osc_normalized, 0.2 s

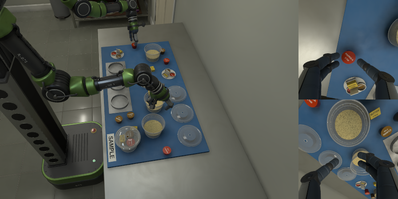R 602 -240 150, 11 13 -99, -85 53 -2, 45, tips 0 -31 145, 12 31 146, -12 31 146. L 555 408 65, 0 0 -100, 18 -98 0, 42, tips 0 30 145, 12 -29 147, -12 -29 147. Base. Camera 425 -848 985, 12 61 -78, 98 -17 2

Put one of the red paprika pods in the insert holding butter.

[0.000, 0.000, 0.000, 0.000, 0.000, 0.000, 0.28, 0.000, 0.000, 0.000, 0.000, 0.000, 0.000, 0.000, 0.000, 0.000, -0.003, -0.006, -0.072, 0.000, 0.000, 0.000, 0.28, 0.000, 0.006, 0.000, 0.000, -0.006, 0.000, 0.000, -0.007, 0.000, 0.000, 0.000, 0.000]
